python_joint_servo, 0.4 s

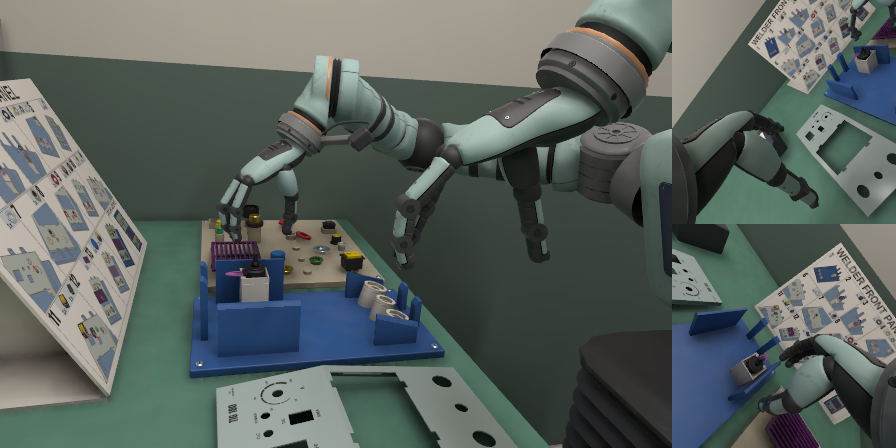R joints 90 58 -45 93 96 -92 57, 661 -158 97, 0 -1 -100, 93 37 0, 56, tips 13 6 105, 20 75 106, 6 75 105. L joints 136 75 -85 123 115 -96 108, 515 138 182, -1 0 -100, -100 -1 1, 81, tips 13 10 103, 18 -89 104, 3 -90 105. Torso joints 100. Base. Camera 661 447 294, -15 -94 -29, -99 13 7
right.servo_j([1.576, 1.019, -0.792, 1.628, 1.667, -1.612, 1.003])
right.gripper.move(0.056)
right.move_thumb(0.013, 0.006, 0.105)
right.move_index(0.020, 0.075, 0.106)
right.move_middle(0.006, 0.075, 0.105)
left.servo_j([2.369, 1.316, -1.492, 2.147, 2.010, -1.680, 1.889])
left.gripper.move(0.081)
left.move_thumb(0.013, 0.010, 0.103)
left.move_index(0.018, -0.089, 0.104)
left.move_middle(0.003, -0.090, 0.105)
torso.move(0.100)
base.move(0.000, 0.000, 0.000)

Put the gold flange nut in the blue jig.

right.servo_j([1.453, 1.086, -0.670, 1.587, 1.860, -1.537, 0.516])
right.gripper.move(0.037)
right.move_thumb(0.013, 0.015, 0.105)
right.move_index(0.020, 0.065, 0.105)
right.move_middle(0.006, 0.064, 0.105)
